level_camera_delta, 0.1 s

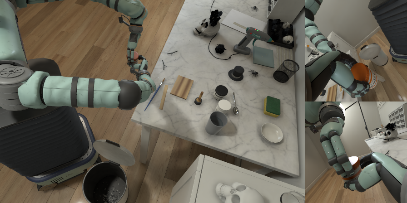R -43 770 734, -70 34 63, 63 -10 77, 44, tips 14 12 105, 16 69 106, 2 68 107. L -49 737 737, 0 100 0, 9 0 100, 51, tips 14 -7 105, 17 -69 105, 3 -71 105. Camera 1593, 6 84 54, 100 -7 0

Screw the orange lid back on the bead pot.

R500499500500485500485t502543483i500479496m502476493 L500502502500536500484t500460489i499527493m502515496
